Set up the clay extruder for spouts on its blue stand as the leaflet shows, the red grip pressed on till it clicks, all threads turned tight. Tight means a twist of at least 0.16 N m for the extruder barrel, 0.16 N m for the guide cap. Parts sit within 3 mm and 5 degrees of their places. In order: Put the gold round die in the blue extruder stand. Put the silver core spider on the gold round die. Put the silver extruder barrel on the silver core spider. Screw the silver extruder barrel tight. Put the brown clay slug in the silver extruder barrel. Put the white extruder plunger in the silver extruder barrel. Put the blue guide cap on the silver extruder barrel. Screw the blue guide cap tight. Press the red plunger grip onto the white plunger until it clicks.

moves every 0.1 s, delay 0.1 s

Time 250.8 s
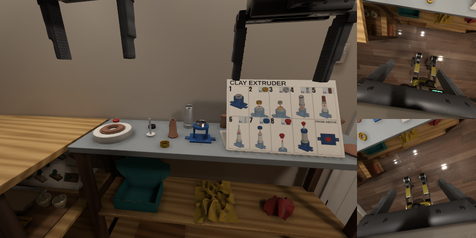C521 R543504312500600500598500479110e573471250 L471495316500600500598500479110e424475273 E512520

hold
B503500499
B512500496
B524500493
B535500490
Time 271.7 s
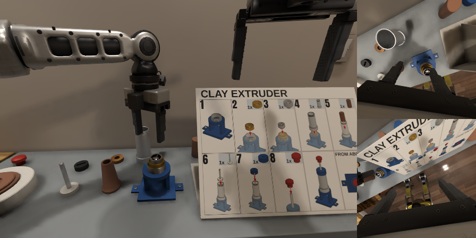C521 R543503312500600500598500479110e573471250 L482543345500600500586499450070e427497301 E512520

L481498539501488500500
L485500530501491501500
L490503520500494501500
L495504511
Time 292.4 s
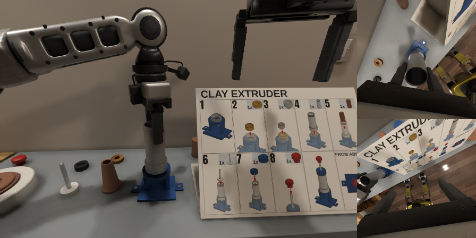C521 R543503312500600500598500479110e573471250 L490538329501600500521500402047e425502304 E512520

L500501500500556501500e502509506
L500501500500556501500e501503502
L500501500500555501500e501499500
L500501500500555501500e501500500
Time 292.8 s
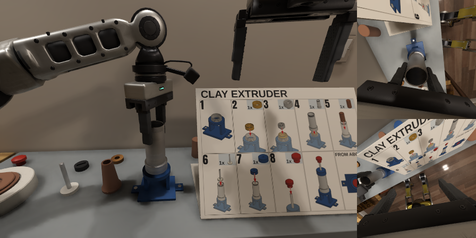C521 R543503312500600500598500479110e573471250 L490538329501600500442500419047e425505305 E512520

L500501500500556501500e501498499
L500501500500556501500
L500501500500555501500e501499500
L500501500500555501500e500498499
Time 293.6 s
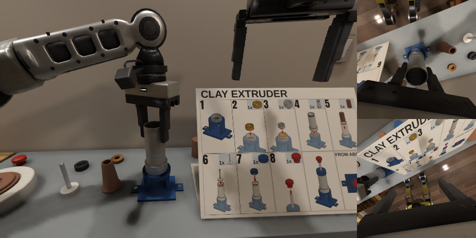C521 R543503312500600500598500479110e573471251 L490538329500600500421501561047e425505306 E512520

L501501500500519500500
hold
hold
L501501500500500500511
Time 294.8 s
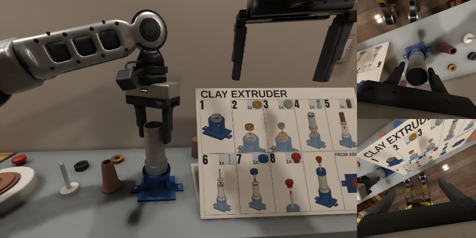C521 R543503312500600500598500479110e573471250 L490539329500600500408500539058e425504305 E512520

L500500500500446500500e500489493
L500500500500446500500
L500499500500446500500
L500500500500446500500e501489493
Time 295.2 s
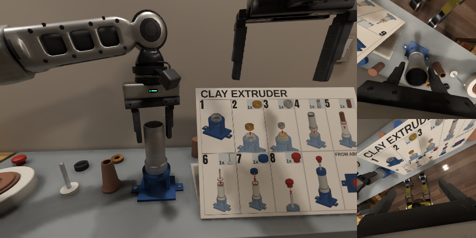C521 R543503312500600500598500479110e573471250 L490539329500600500413500450058e425499302 E512520

L500500500500446500500
L500500499500446500500e502488492
L500500500500446500500
L500499500500446500500e503488492
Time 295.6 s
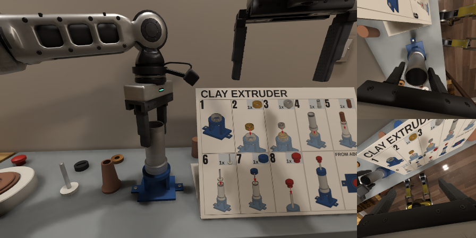C521 R543503312500600500598500479110e573471250 L490539329500600500477500403058e425494298 E512520

L500500500500446500500
L500500500500446500500e503488491
L500500500500446500500
L500500500500446500500e505488490
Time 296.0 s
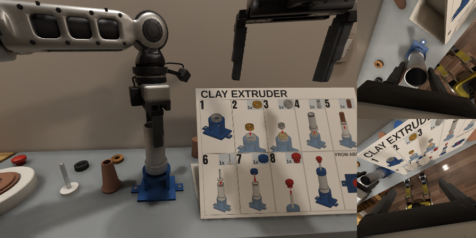C521 R543503312500600500598500479110e573471250 L490539329500600500555500416058e427489295 E512520

L500500500500446500500
L500499500500446500500e502495496
L500500500500447500500e500500500
L500501500500447500500
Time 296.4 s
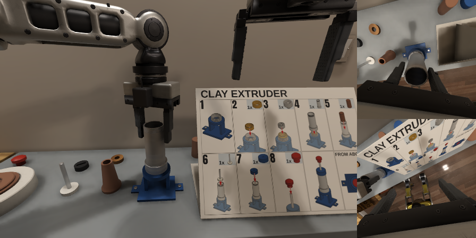C521 R543503312500600500598500479110e573471250 L490539329500600500598500482058e428486292 E512520

L500500500500446500500e499500500
L500499500501446500500e498504503
L499500501500446500500
L500500500500447500500e499501501
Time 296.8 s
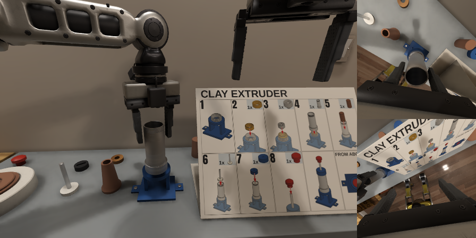C521 R543503312500600500598500479110e573471250 L490539329500600500580500559058e428486292 E512520

L501500500500456500500
L500501500500468500460
L500500500500482500460
L500500500500494500460
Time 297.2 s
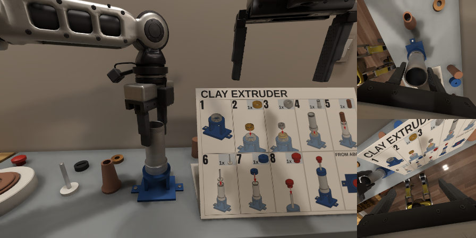C521 R543503312500600500598500479110e573471250 L490539329500600500542500591047e428486292 E512520

L500500500500499500490
L500500500500500500490
L500500500500500500490
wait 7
L500501500
hold
hold
L500501500500524500500
L500501500500548500500
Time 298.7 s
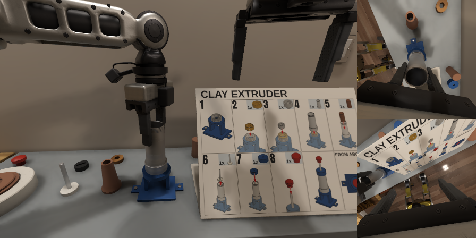C521 R543503312500600500598500479110e573471250 L490539329500600500545500589047e428487293 E512520

L500501500500557500500e495512509
L500501500500557500500
L500501500500557500500
L500501500500557500500e497512509
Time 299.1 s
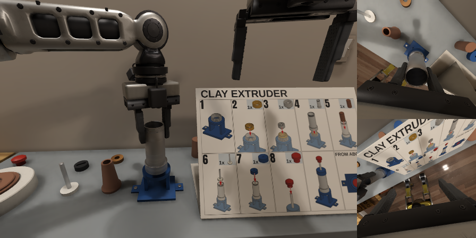C521 R543503312500600500598500479110e573471250 L490539329500600500597500526047e426493297 E512520

L500501500500557500500
L500501500500557500500e498511508
L500501500499557500500
L500501500499557500500e499510507
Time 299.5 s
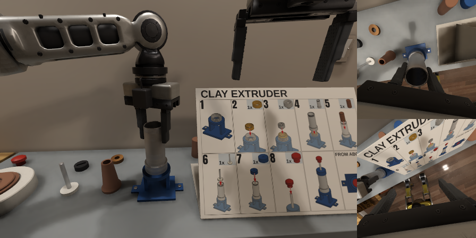C521 R543503312500600500598500479110e573471250 L490539329500600500583500444047e425498301 E512520

L500501500499556500500
L500501500500556500500
L500501500500557500500e501510506
L500501500500557501500
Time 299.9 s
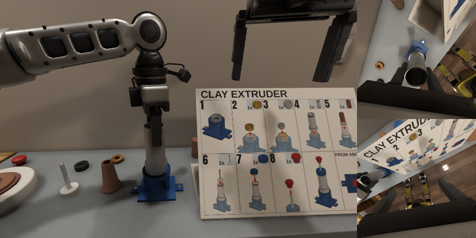C521 R543504312500600500598500479110e573472250 L490539329501600500512500401047e425502303 E512520

L500501500500557501500
L500501500500557501500e501509506
L500501500500557501500e501500501
L500501500500557501500e501498499
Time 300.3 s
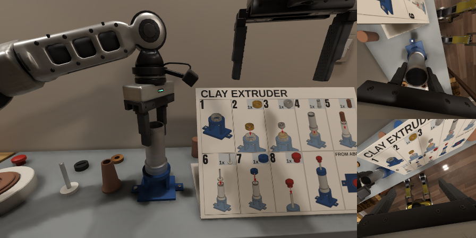C521 R543503312500600500598500479110e573471250 L490539329501600500433501426047e425505305 E512520

L500501500500557501500
L500501500500555501500e501500500
L500501500500546501500
L500501500500535501500e501501501
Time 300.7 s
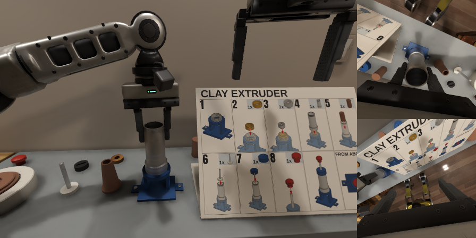C521 R543503312500600500598500479110e573471250 L490539329501600500400501490047e425505306 E512520

L500501500500526501500
L500501500500521501500e500497499
L500501500500519501500e500494497
L500500500500518501500
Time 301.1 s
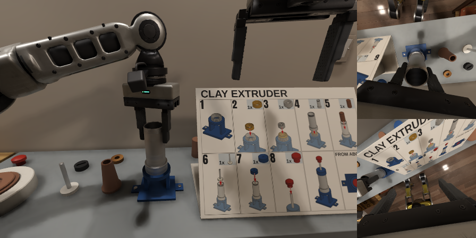C521 R543503312500600500598500479110e573471250 L490540329501600500407501536047e425505305 E512520

L500500500500518501500
L500500500500517500500
L500500500500514500500
L500500500500509500500e500499499
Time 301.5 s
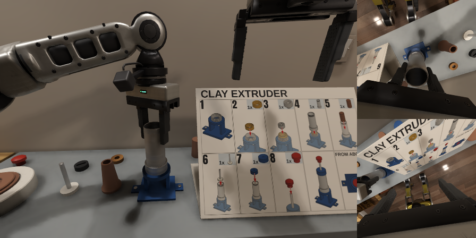C521 R543503312500600500598500479110e573471250 L490539329500600500418500557047e425506306 E512520

L500500500500507500500
L500500500500507500500
L500500500500507500500
L500500500500507500500
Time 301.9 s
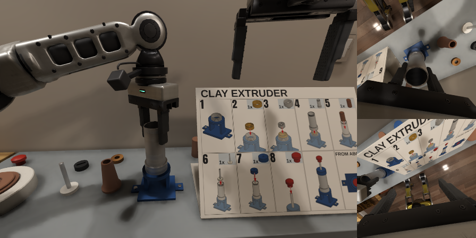C521 R543503312500600500598500479110e573471250 L490539329500600500423500564047e425506306 E512520

L500500500500500500500
hold
hold
hold
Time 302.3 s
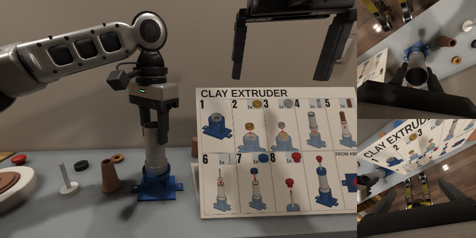C521 R543503312500600500598500479110e573471250 L490539329500600500424500565047e425506306 E512520

hold
L500500500500499500512
hold
hold
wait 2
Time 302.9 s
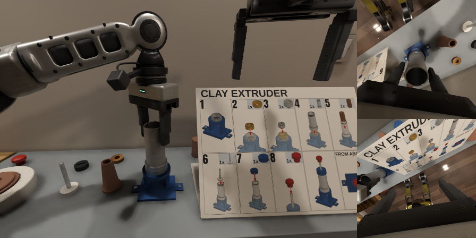C521 R543503312500600500598500479110e573471250 L490539329500600500424500564059e425506306 E512520

hold
R500499500 L500499500
R500496500e500496500 L500496500e499495499
R500491500e500490500 L500491500e499490499
R500486500e500485500 L500486500e499485500
R500482500e500481500 L500482500e500482500
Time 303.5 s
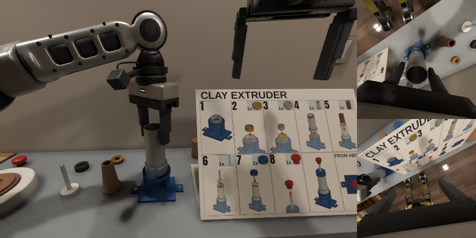C521 R543503312500600500598500479110e573470250 L490539329500600500423500564059e425505306 E512520

R500477500e500479500 L500477500e500479500
R500473500e498479501 L500473500e501477500
R500475500e498479501 L500475500e501477499
R500479500e500480500 L500478500e500479500
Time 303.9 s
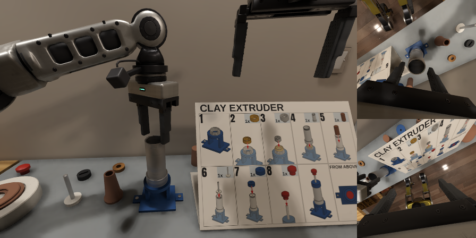C521 R543501312500600500598500479110e572470251 L490537329500600500423500564059e426504306 E512520

R500480500e501480500 L500480500e500480500
R500479500e500480500 L500480500e500480500
R500480500e500480500 L500481500e500480500
R500480500e500480500 L500480500e500480500
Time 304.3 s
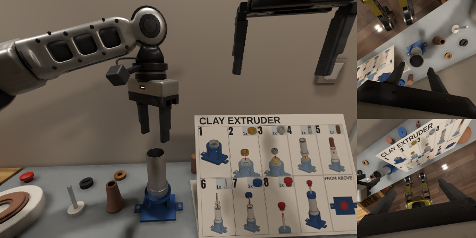C521 R543501312500600500598500479110e572470251 L490537329500600500423500564059e426504306 E512520

R500481500e501480500 L500480500e500480500
R500480500e500480500 L500479500e500480500
R500480500e500480500 L500481500e500480500
R500481500e500480499 L500482500e499480500
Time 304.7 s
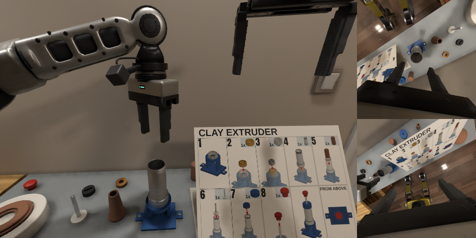C521 R543501312500600500598500479110e572472251 L490537329500600500423500564059e426505306 E512520

R500481500e500480500 L500481500e500480500
R500479500e500480500 L500479500e500480500
R500479500e500480500 L500479500e500480500
R500480500e500480500 L500480500e500480500
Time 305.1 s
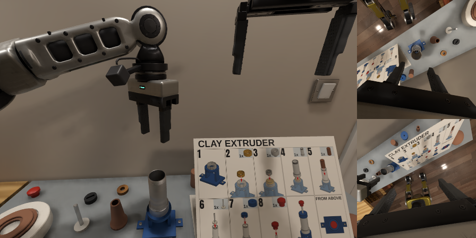C521 R543501312500600500598500479110e572470251 L490537329500600500423500564059e426504306 E512520

R500482500e500480500 L500481500e500481500
R500481500e500480500 L500481500e500481500
R500480500e500480500 L500481500e500480500
R500480500e501480500 L500481500e499480500
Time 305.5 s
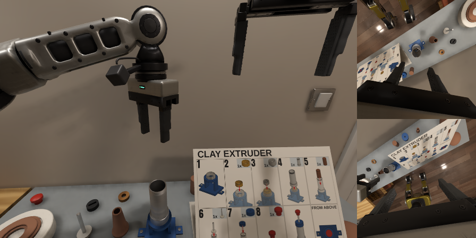C521 R543501312500600500598500479110e572470251 L490537329500600500423500564059e426504306 E512520

R500482500e501480500 L500481500e499480500
R500484500e502480499 L500484500e499482501
R500488500e502482498 L500488500e498485501
R500493500e501489499 L500493500e499491500
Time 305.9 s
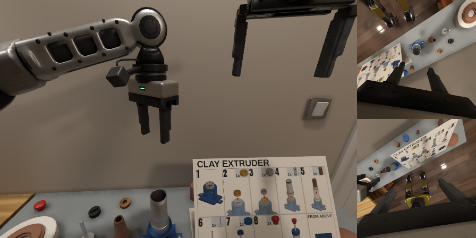C521 R543502312500600500598500479110e573471250 L490539329500600500424500564059e425505306 E512520

hold
hold
hold
hold
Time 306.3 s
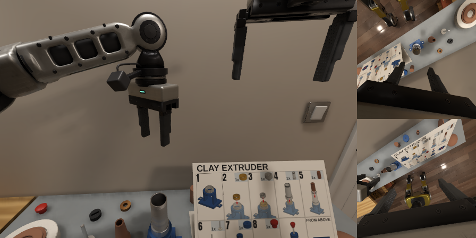C521 R543503312500600500598500479110e573471250 L490539329500600500423500564059e425506306 E512520

E502506
E512527
E525557
E537585
E542595
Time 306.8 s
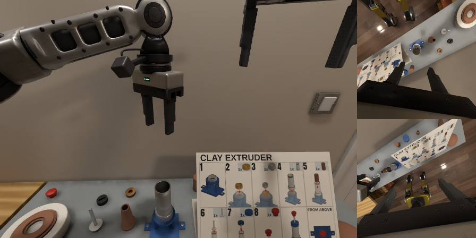C527 R546501310500600500597500475110e574469248 L494537330500600500426500568059e429504310 E514526

E537584
E524555
hold
hold
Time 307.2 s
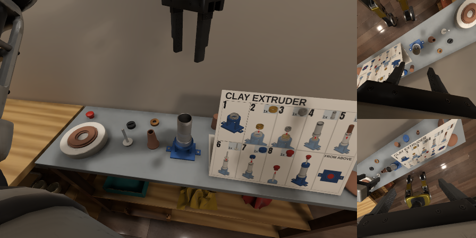C548 R559494306500600500591500459110e576462239 L512530334500600500439500579059e443497325 E524547

hold
hold
hold
hold
L502508503500487501500
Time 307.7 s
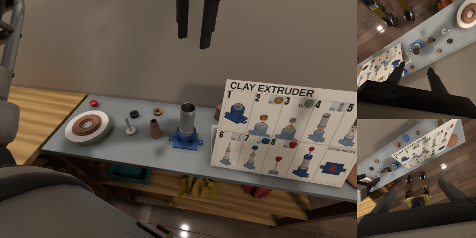C550 R560494305500600500591500458110e576462239 L513530334500600500440500580059e444496326 E524549

L504517507499474501500
L506529512498467501500
L508538516498464501500e505510505
L510544518498463501500e507512506
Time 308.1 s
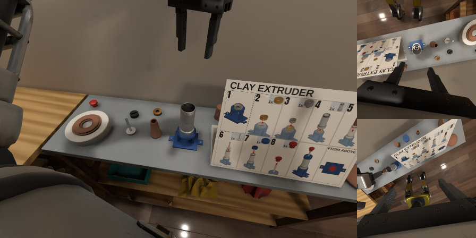C550 R560494305500600500591500458110e576462239 L515542339499600497410500544059e446500327 E524549

L511547519498463501500e509515507
L512548519498463500500e510519508
L513548519498462500500e511519507
L514548518498462499500e512518506
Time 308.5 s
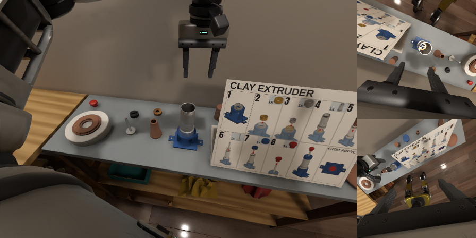C550 R560494305500600500591500458110e576462239 L520563347501600493401500489059e451507331 E524549

L515547517499462499500
L515546516499462499500
L516545515498463498500
L518541515498463498500
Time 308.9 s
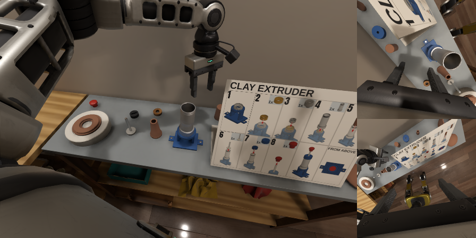C550 R560494305500600500591500458110e576462239 L527583354507599492422500437059e457517333 E524549

L519535514499463498500e518516501
L521529512500463498500e520513500
L523524512500463497500e520512499
L524519511500462497500e522509498
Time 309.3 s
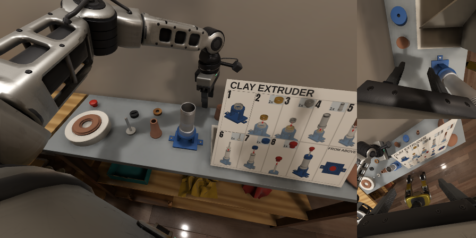C550 R560494305500600500591500458110e576462239 L536597360513599496468500405059e466524333 E524549

L525514511500462497500
L527510511500463497500
L527508510501463497500
L523506509501467498500
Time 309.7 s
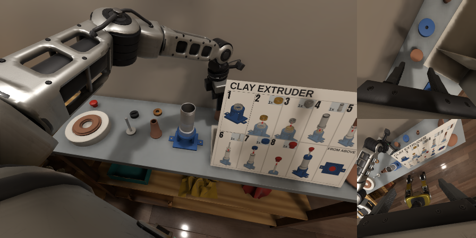C550 R560494305500600500591500458110e576462239 L548602365517598504524500403059e477528331 E524549

L518505507501473498500
L510503504501484498500
hold
L500500500
